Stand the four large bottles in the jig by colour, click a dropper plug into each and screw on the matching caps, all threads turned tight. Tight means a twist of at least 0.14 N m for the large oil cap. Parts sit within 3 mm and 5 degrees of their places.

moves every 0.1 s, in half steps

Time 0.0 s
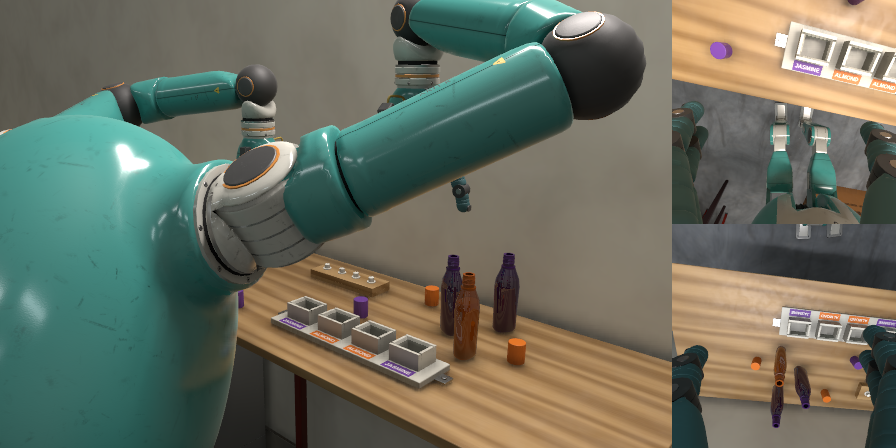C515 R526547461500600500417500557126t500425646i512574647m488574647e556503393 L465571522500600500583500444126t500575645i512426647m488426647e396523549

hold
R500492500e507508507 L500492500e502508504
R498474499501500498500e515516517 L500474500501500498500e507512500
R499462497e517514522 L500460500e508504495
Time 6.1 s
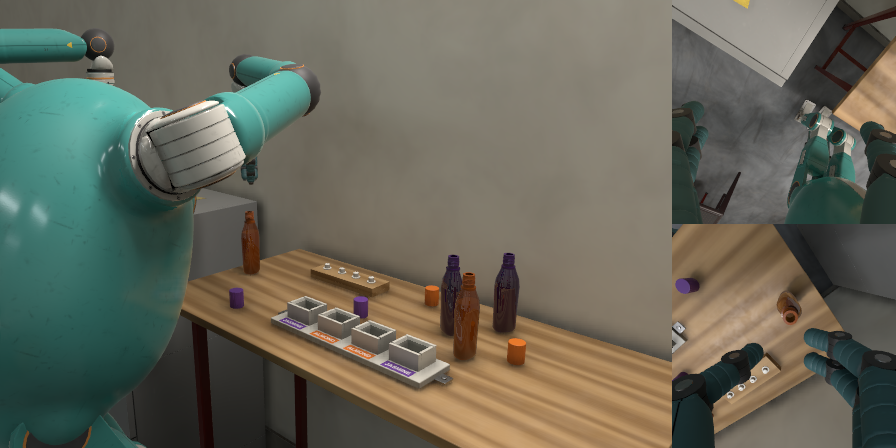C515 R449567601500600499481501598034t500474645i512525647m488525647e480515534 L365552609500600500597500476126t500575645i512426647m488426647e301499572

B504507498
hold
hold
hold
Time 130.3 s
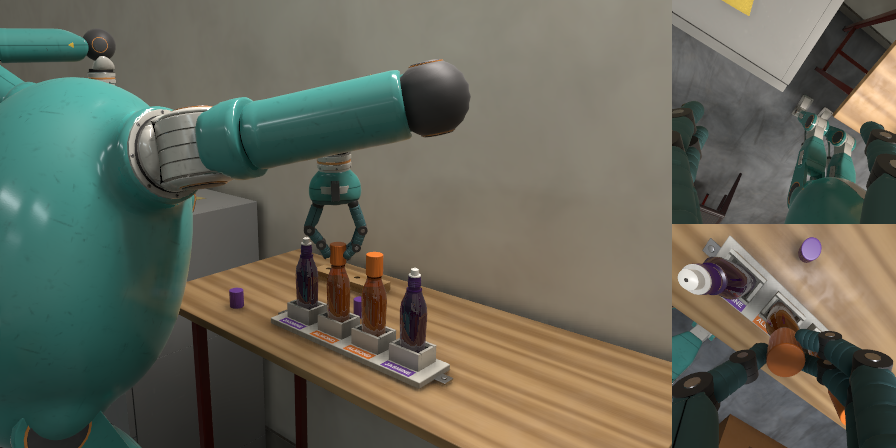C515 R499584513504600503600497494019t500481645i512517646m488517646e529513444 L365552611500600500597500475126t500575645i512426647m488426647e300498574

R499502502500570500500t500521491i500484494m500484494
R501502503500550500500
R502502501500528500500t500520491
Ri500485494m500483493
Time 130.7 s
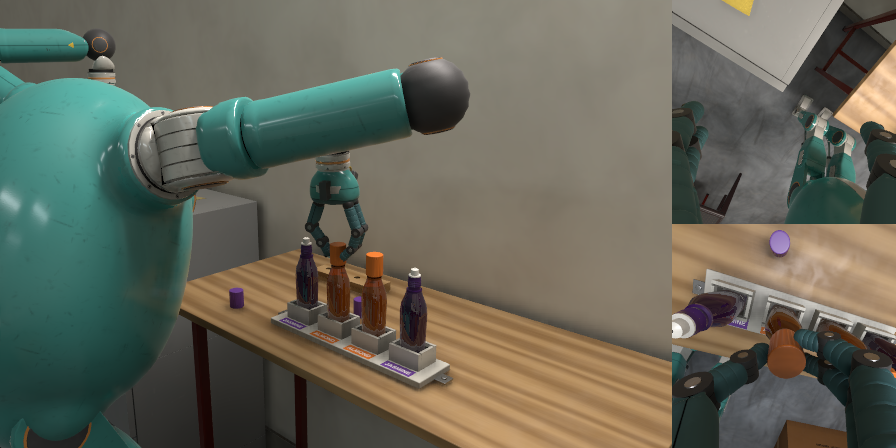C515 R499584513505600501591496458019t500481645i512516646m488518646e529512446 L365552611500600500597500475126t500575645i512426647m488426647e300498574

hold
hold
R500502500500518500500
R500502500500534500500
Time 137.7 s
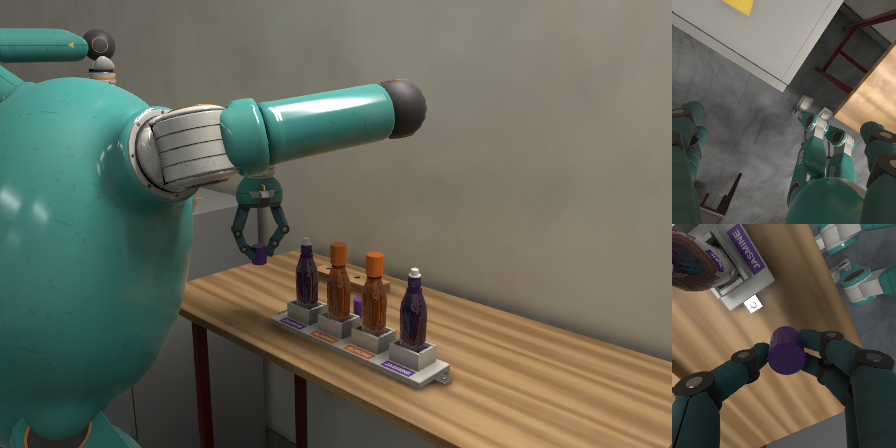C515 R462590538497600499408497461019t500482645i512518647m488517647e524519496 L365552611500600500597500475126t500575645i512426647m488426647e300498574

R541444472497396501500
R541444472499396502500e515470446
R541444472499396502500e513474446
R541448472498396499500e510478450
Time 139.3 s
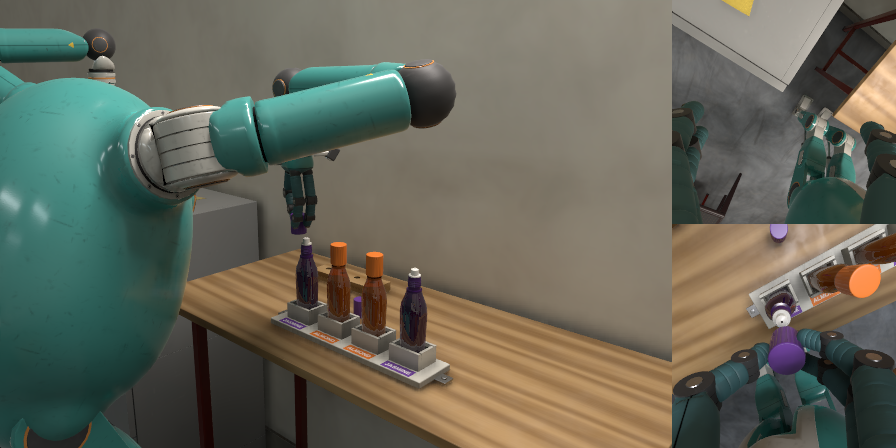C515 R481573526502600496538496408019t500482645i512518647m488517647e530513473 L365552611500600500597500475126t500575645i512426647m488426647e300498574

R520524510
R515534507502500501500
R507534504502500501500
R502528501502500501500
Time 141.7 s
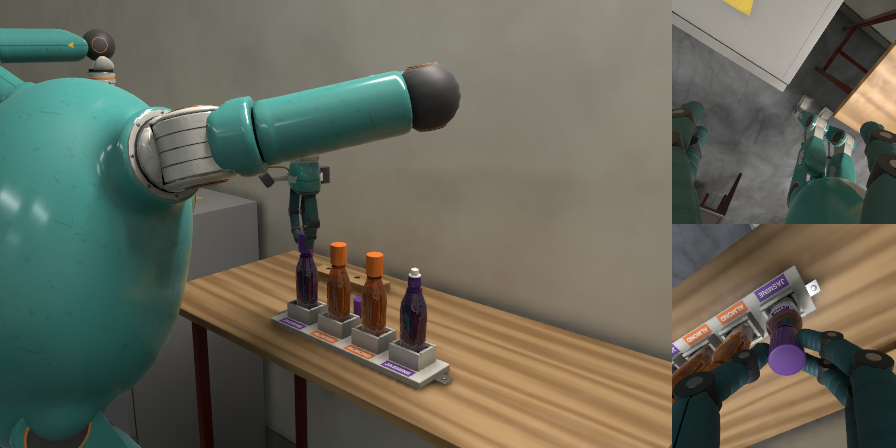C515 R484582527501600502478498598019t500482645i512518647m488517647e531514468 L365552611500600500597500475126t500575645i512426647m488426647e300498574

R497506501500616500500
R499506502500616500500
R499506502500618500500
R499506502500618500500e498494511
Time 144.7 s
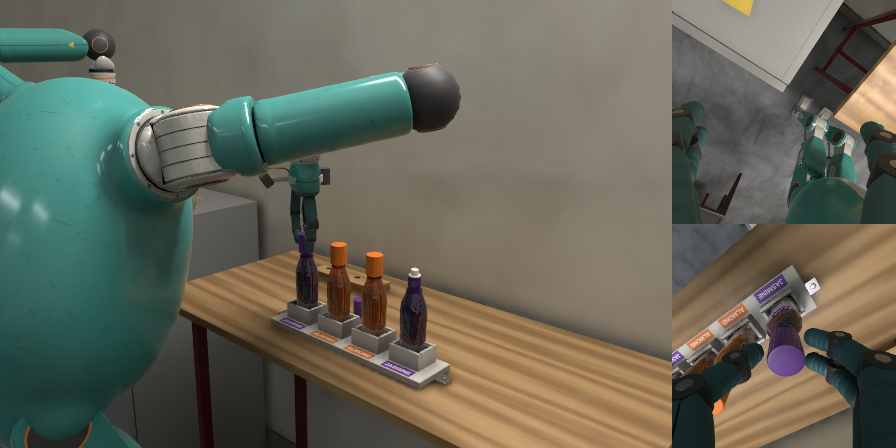C515 R485583527500600502464498593034t500474646i512525647m488525647e531514468 L365552611500600500597500475126t500575645i512426647m488426647e300498574

R502500501500384500500
R502500501500384500500
R502500501500384500500
R501500503500384500500e500504504
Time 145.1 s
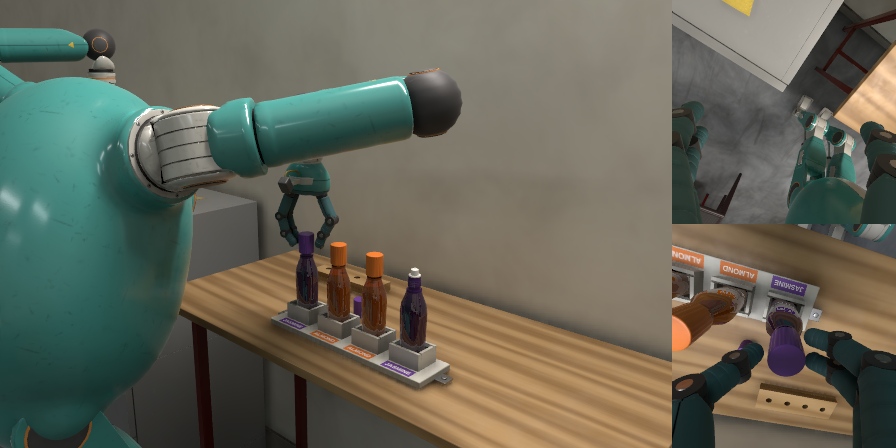C515 R485583527498600502406498534034t500474646i512525647m488525647e531516467 L365552611500600500597500475126t500575645i512426647m488426647e300498574

R501500503500384500500
R501500503500382500500
R499498502500382500500e498502506
R499502502498384499500
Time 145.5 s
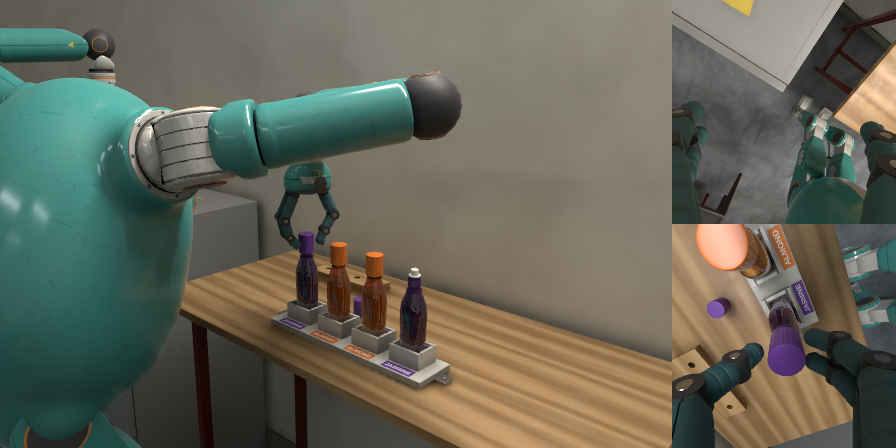C515 R485582528497600500413498451034t500474646i512525647m488525647e531517468 L365551611500600500597500475126t500575645i512426647m488426647e300498574

R499500502498384499500
R497504501500384500500
R499500502500384500500e500502507
R497500501500384500500
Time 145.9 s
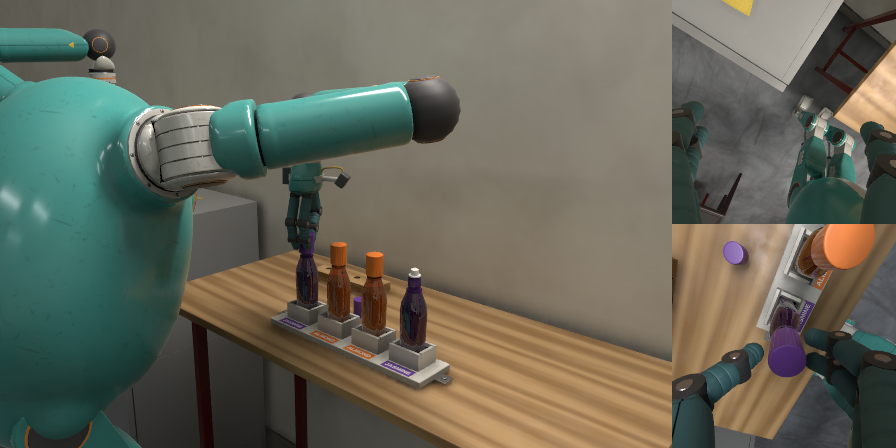C515 R484583528499600498480498402034t500474646i512525647m488525647e531518470 L365552611500600500597500475126t500575645i512426647m488426647e300498574

R497498501500388500500t500505500i500495500m500495500
R498500499500406500500
R500500500500432500500t500505500i500495500m500495500
R500500500500462500500t500505500i500494500m500494500
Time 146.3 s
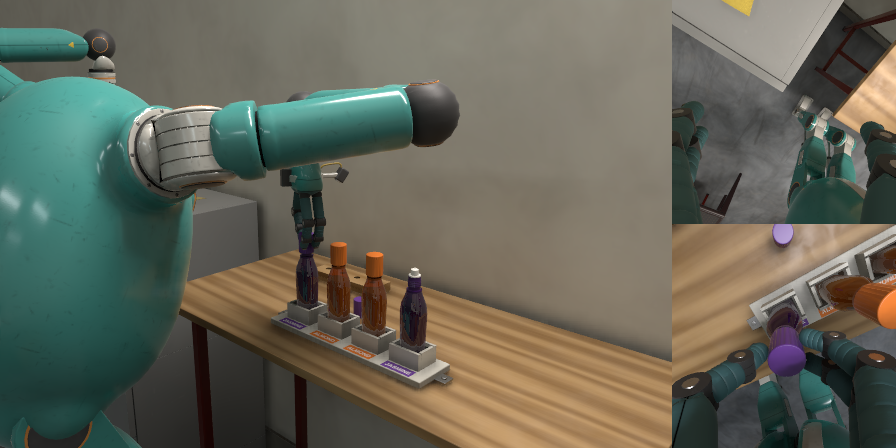C515 R484583528500600498540498408025t500479646i512520647m488521647e531520471 L365552611500600500597500475126t500575645i512426647m488426647e300498574

Rt500505500i500494500m500494500
Rt500501500i500497500m500498500
R500500500500504500500t500507497i500495498m500495498
R500502500500524500500t500514494i500491496m500491496
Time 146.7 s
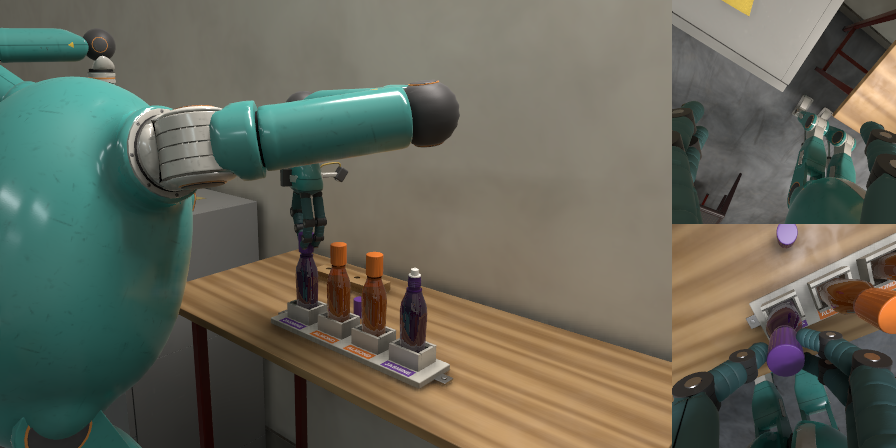C515 R484583528500600498540498408021t500480646i512518647m488518647e531520471 L365552611500600500597500475126t500575645i512426647m488426647e300498574

R500502500500550500500t500519492i500487495m500487495e499490497
R502500501500578500500t500517493i500487495
R502500501500600500500t500517493i500487495m500487495
R503500499500608500500
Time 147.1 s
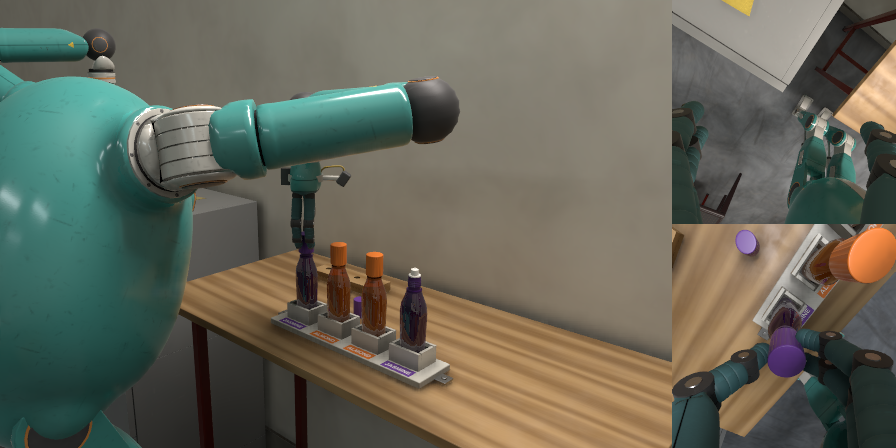C515 R484583528498600498480498402019t500482645i512518646m488518646e531519471 L365552611500600500597500475126t500575645i512426647m488426647e300498574

R503500499500610500500
R501500498500612500500e501492491
R501500498500612500500
R501500498501612498500
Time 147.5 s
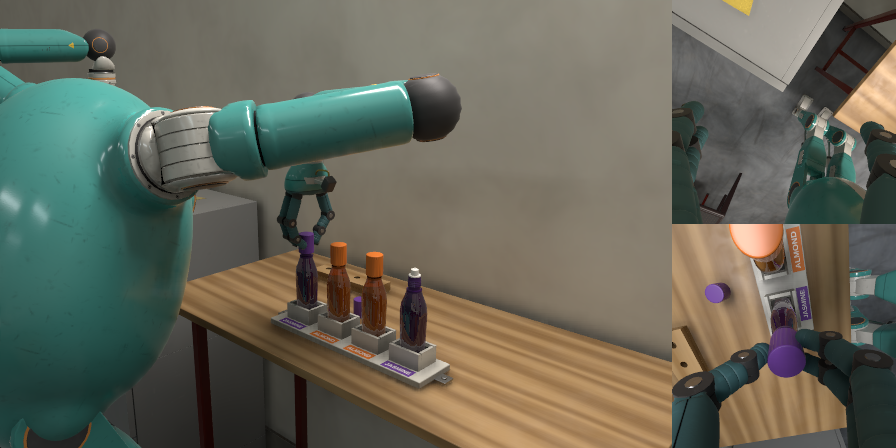C515 R485583528497600499415498448019t500482645i512517646m488518646e531518469 L365552611500600500597500475126t500575645i512426647m488426647e300498574

R501500498501612498500e500492493
R501500498500612500500
R500500500500612500500
R498500499500610500500e499492497
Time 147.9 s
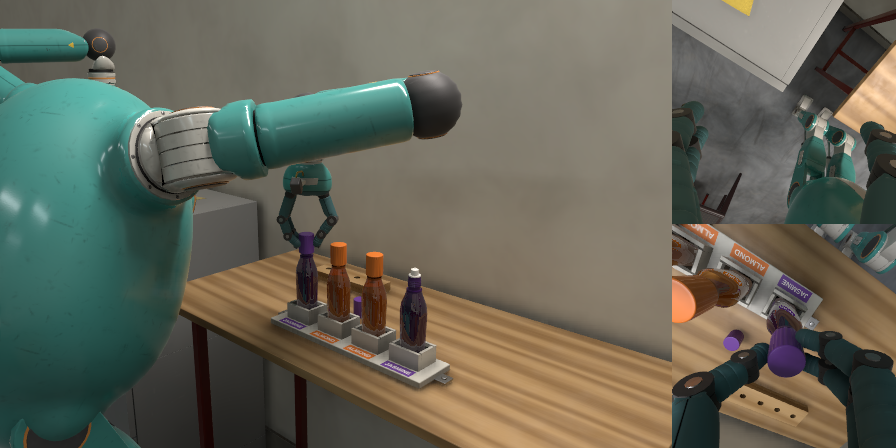C515 R485583528498600501404498527019t500482645i512517646m488518646e531517468 L365552611500600500597500475126t500575645i512426647m488426647e300499574

R498500499500610500500
R499502497500612500500
R498502499500612500500e497488501
R498500499501612498500
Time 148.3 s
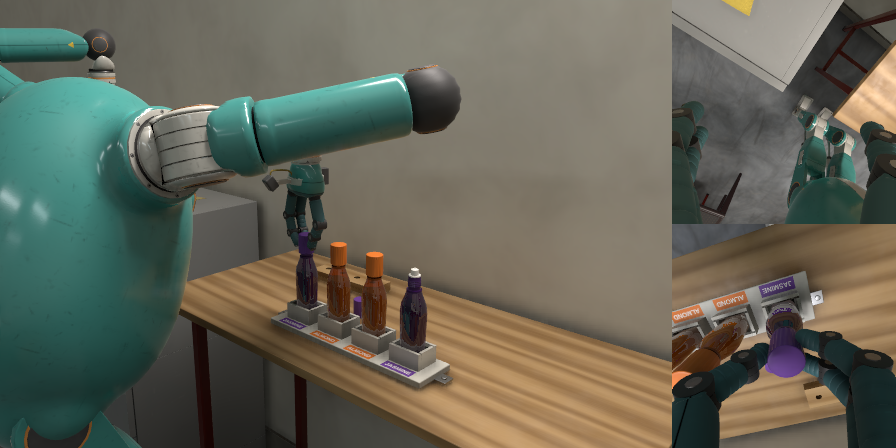C515 R484583527500600502454498589019t500481645i512517646m488518646e531515468 L365551611500600500597500475126t500575645i512426647m488426647e300498574

R499500502501612498500
R498504499500612500500
R498500499502612501500
R497500501502612501500e498492506
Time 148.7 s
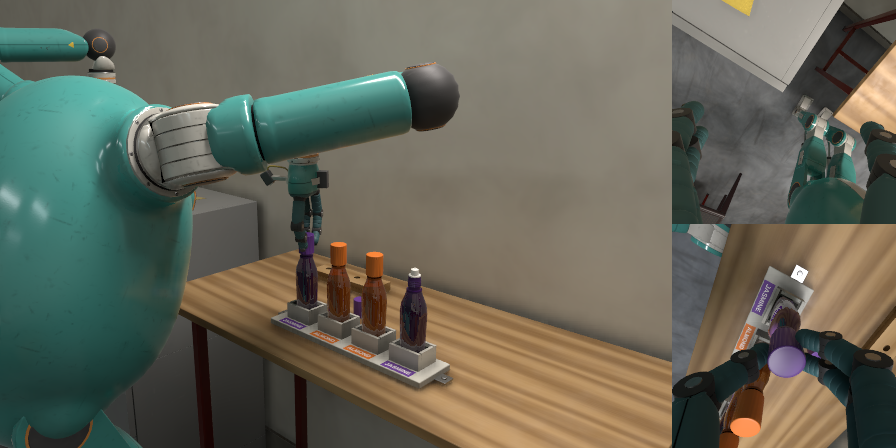C515 R484583527502600502534498594019t500481645i512517646m488518646e530514469 L365552611500600500597500475126t500575645i512426647m488426647e300498575

R499502502500612500500
R499500502500612500500
R499500502500612500500
R501502503500610500500e496488507
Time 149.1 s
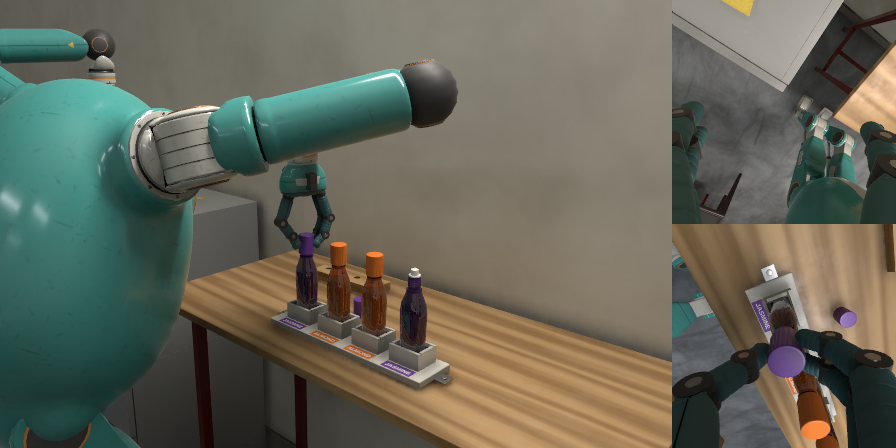C515 R484584527502600500592498539019t500482645i512517646m488518646e530513471 L365552611500600500597500475126t500575645i512426647m488426647e300499574

R501502503500608500500
R501502503501600498500
R500502500500586500500
R500500500500564500500
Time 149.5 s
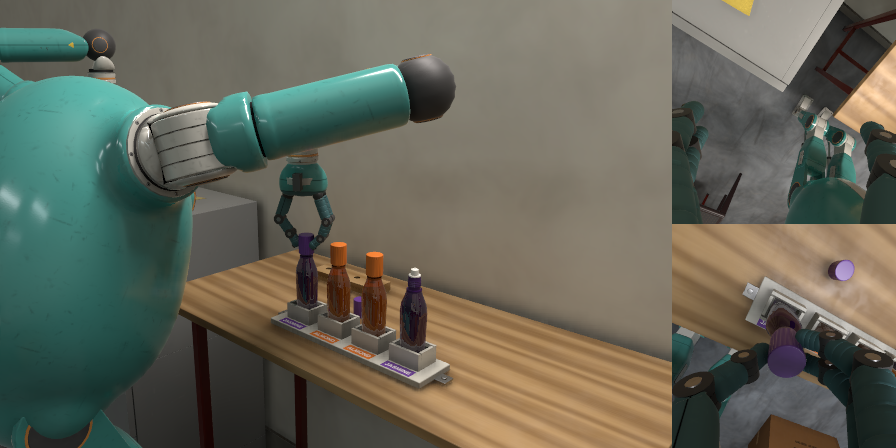C515 R484584528502600498596498473019t500482645i512517646m488518646e529511472 L365552611500600500597500475126t500575645i512426647m488426647e300498575

R500500500500546500500
R500500500500526500500
hold
hold
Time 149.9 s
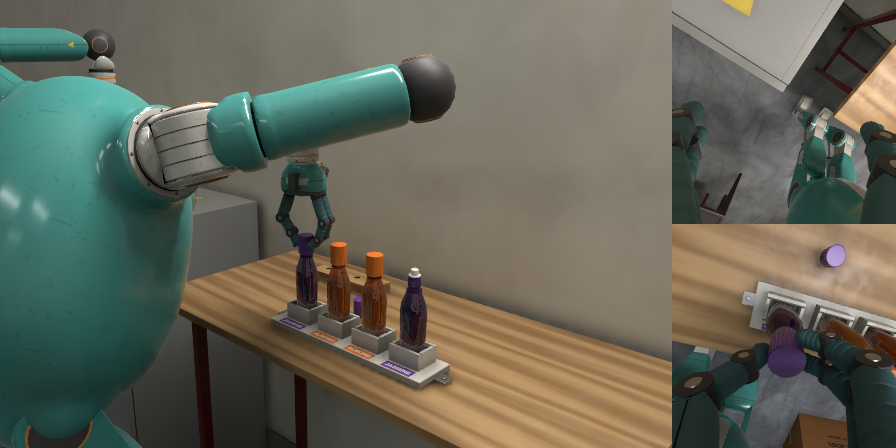C515 R484584528501600498591498458019t500481645i512518646m488518646e529511472 L365552611500600500597500475126t500575645i512426647m488426647e300498574

Rt500513495i500490497m500490497
Rt500504499i500497499m500497499
R500498500t500499500i500501500m500501500
R500498500500496500500t500498500i500502500m500502500
R500500500500478500500t500497500i500503500m500503500
R500500500500456500500t500496500i500504500m500504500
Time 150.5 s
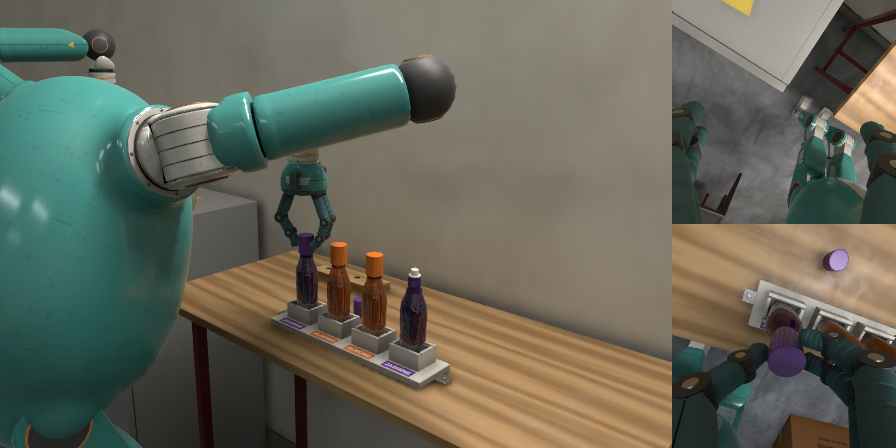C515 R484584528501600498595498468025t500478645i512520647m488521647e530511471 L365552611500600500597500475126t500575645i512426647m488426647e300498574

R500500500500430500500t500495500i500505500m500505500e500498500
R498500499500410500500
R499500497500400500500m500502500
R501500498500400500500
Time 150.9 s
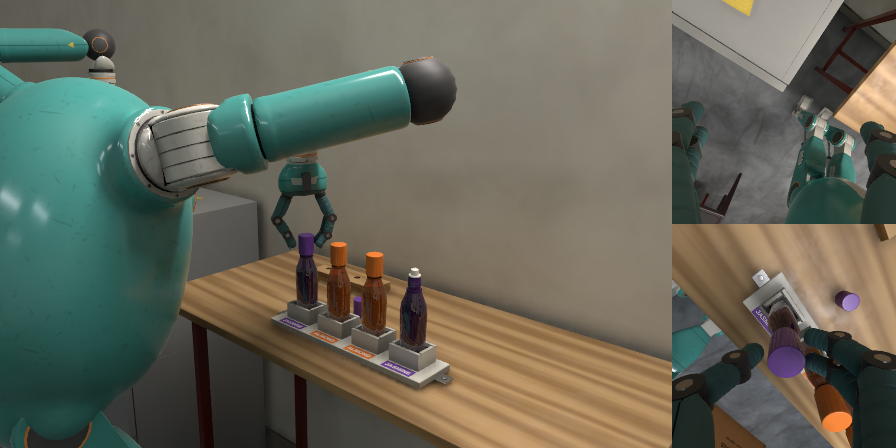C515 R484584528502600500594498533034t500474645i512525647m488525647e530512471 L365552611500600500597500475126t500575645i512426647m488426647e300498574

R501502498500400500500e502502494
R501500498500400500500
R501500498500398500500
R503500499500398500500
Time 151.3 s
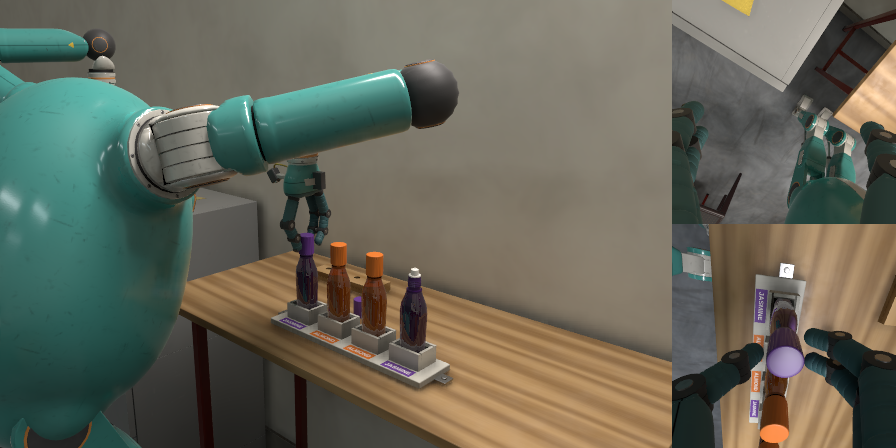C515 R484584527502600502547498588034t500474645i512525647m488525647e530513470 L365552611500600500597500475126t500575645i512426647m488426647e300498574

R503500499500400500500
R503500499500404500500t500504500i500495500m500496500e500498493
R500500500500418500500t500505500m500495500
R500500500500440500500t500505500i500495500m500495500
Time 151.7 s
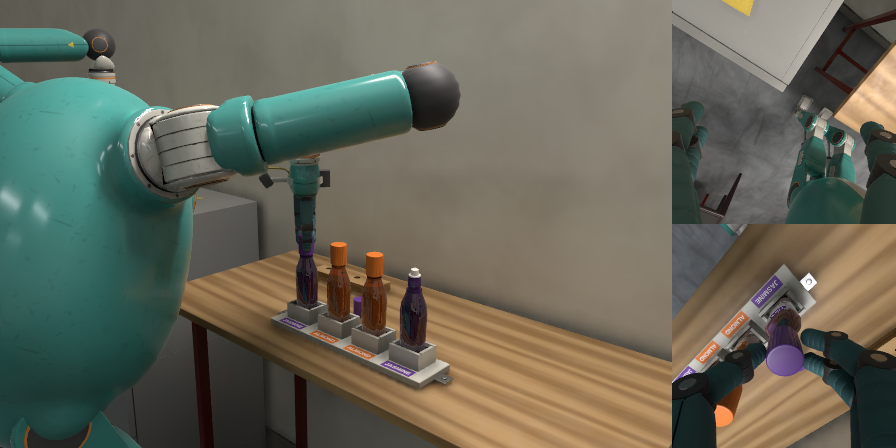C515 R484584527500600503485497599027t500477645i512521647m488522647e530514468 L365552611500600500597500475126t500575645i512426647m488426647e300498574

R500500500500468500500t500505500i500495500m500495500
Rt500505500i500495500m500495500
R500500500498498499500t500501500i500495500m500495500
R500500500498504499500t500504499i500497499m500497499
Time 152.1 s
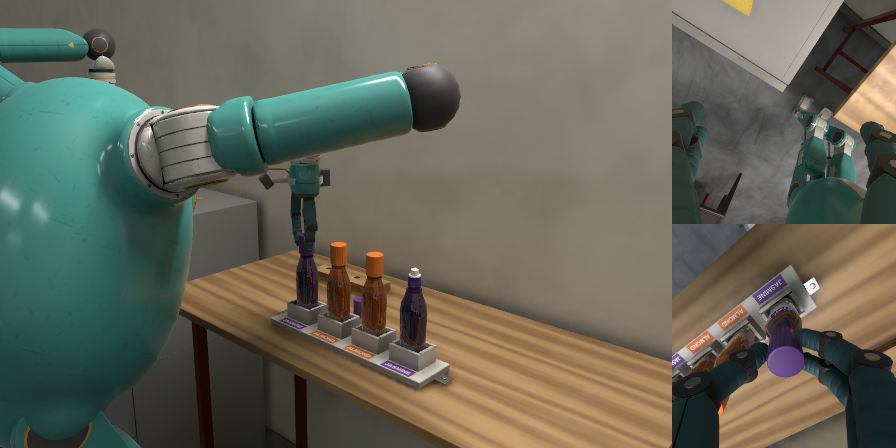C515 R484583527501600502476498597022t500479646i512518647m488518647e531514468 L365552611500600500597500475126t500575645i512426647m488426647e300498574

R500502500500526500500t500513495i500491496m500491496
R500502500500552500500t500521491i500486494m500486494
R498500499500582500500t500522490i500485494m500485494
R497500501500604500500t500522490i500485494m500484494
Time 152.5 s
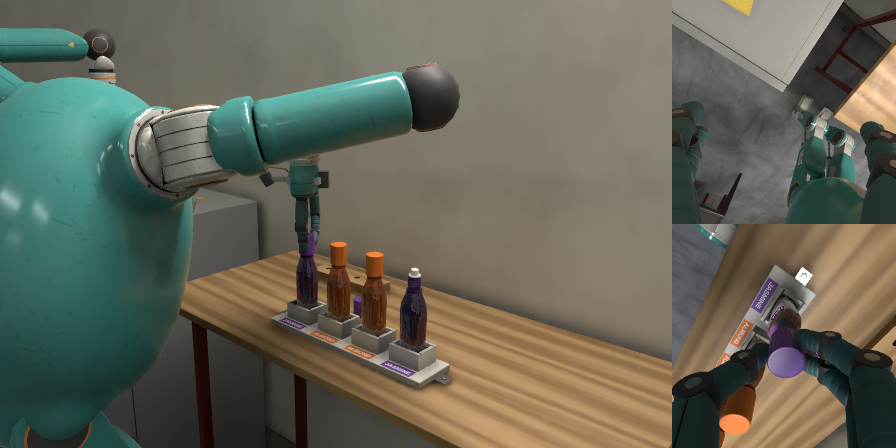C515 R484584527501600502522498598019t500481645i512517646m488517646e530514469 L365552611500600500597500475126t500575645i512426647m488426647e300498574

R499500502500614500500e496492510
R499500502501616498500t500521491i500484494
R499500502501618498500
R499502502502616501500e497490505
